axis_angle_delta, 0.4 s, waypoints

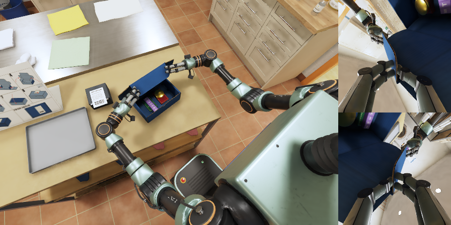R 629 -101 1090, 39 92 -2, -67 30 68, 0, tips 0 -8 146, 12 8 147, -12 5 145. L 629 106 1091, 39 -92 -2, 67 30 -67, 0, tips 0 8 146, 12 -8 146, -12 -5 146. Base. Camera 206 261 1780, 30 -28 -91, -64 -76 2

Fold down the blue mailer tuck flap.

right position: 0.2 -0.1 -0.4; rotation: -0.21 -0.96 -0.17 7.6; gripper: 0.0; thumb: 0.0 2.6 -1.6; index: 0.0 -2.3 -1.1; middle: 0.0 -1.2 -0.5
left position: 0.3 0.0 -0.4; rotation: 0.23 -0.97 0.11 6.9; thumb: 0.0 -2.5 -1.5; index: 0.0 2.0 -0.9; middle: 0.0 1.6 -0.8
base: 0.0 0.0 0.0
